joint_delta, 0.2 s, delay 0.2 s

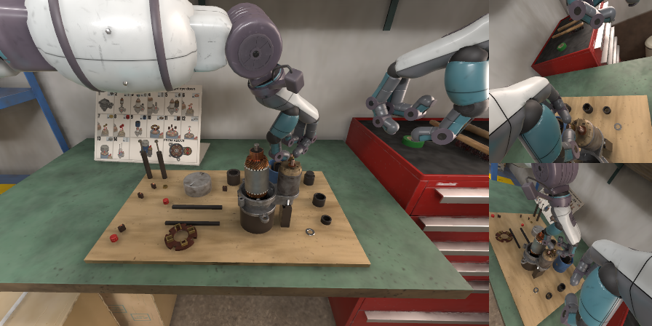R joints 4 110 58 127 106 -65 23, 571 -239 296, 0 0 -100, 84 54 0, 7, tips 24 39 134, 26 78 136, 9 54 93. L joints 147 31 -97 109 92 -58 29, 677 -88 195, 0 6 -100, -61 79 5, 3, tips 24 -41 133, 27 -75 135, 9 -54 91. Torso joints 322. Base. Camera 257 2 435, 86 2 -52, 2 -100 0

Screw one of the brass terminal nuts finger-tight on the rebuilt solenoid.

R499501500499500501500500t500500500i500500500m500500500 L479504520484539504397497t500495500i500506500m500499501 B500500500
